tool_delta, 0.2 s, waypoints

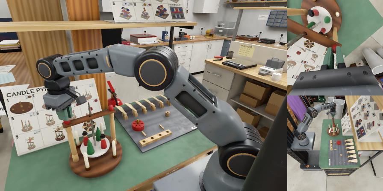R -284 358 506, 0 100 0, -29 0 -96, 10. Base. Camera 622, 1 47 88, 100 -2 0

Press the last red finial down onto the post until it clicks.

R500500507500500500501 B500500500
